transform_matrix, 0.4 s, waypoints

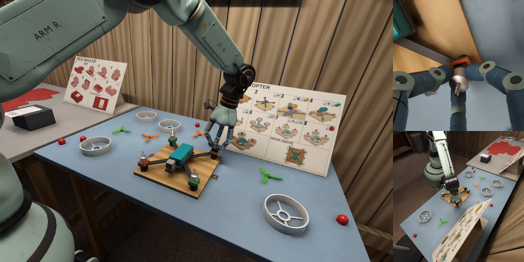R 452 -275 73, -9 16 -98, 58 -79 -18, 16, tips 0 -14 145, 14 9 146, -15 8 146. Base. Camera -109 -419 406, 83 33 -45, 40 -92 7
matrix: 0.810 0.578 -0.094 0.452 0.586 -0.795 0.159 -0.275 0.017 -0.184 -0.983 0.073; gripper: 0.016; thumb: 0.000 -0.014 0.145; index: 0.014 0.009 0.146; middle: -0.015 0.008 0.146
base: 0.000 0.000 0.000

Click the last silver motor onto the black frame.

matrix: 0.812 0.576 -0.093 0.452 0.584 -0.798 0.149 -0.275 0.011 -0.175 -0.984 0.066; gripper: 0.001; thumb: 0.000 0.001 0.137; index: -0.007 -0.003 0.132; middle: 0.007 -0.004 0.132
